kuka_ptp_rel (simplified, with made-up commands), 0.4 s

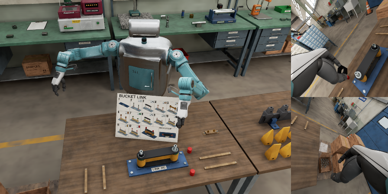R joints 63 70 -36 105 63 -82 33, 521 -424 272, 0 0 -100, 99 -14 0, 26, tips 15 19 124, 15 75 125, 6 44 74. L joints 68 44 -25 92 42 -100 28, 588 371 297, 0 -1 -100, -98 -20 0, 14, tips 15 -26 124, 15 -65 125, 7 -45 63. Torso joints 308. Base. Camera 1416 432 1118, -75 -23 -62, -31 95 2

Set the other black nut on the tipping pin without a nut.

R: GRIP(26.1)
L: PTP_REL {A1 -8.01, A2 -0.66, A3 -0.89, A4 -3.89, A5 -5.21, A6 9.39, A7 2.60}
L: GRIP(0.5)
